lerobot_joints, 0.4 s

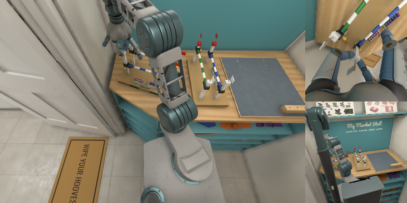R joints -22 -7 22 74 -6 81 -120, 587 282 202, 3 4 -100, -90 43 -1, 17, tips 0 -19 157, 98 0 155, 0 17 157, -109 0 150. Torso joints 578. Base. Camera 7 159 674, 50 -3 -87, -5 -100 0
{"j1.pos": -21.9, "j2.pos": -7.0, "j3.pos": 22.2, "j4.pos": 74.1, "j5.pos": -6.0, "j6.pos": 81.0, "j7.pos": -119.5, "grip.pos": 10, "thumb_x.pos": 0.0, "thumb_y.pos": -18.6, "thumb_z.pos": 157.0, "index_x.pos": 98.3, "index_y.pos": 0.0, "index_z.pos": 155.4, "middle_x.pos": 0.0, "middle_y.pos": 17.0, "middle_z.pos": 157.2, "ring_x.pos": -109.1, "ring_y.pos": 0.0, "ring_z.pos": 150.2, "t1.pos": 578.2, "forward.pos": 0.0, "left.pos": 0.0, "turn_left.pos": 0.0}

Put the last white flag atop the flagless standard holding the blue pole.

{"j1.pos": -21.6, "j2.pos": -7.3, "j3.pos": 22.1, "j4.pos": 75.9, "j5.pos": -5.3, "j6.pos": 79.3, "j7.pos": -120.3, "grip.pos": 1, "thumb_x.pos": 0.0, "thumb_y.pos": -13.1, "thumb_z.pos": 154.4, "index_x.pos": 98.0, "index_y.pos": 0.0, "index_z.pos": 155.6, "middle_x.pos": 0.0, "middle_y.pos": 8.1, "middle_z.pos": 152.6, "ring_x.pos": -108.7, "ring_y.pos": 0.0, "ring_z.pos": 150.3, "t1.pos": 578.2, "forward.pos": 0.0, "left.pos": 0.0, "turn_left.pos": 0.0}
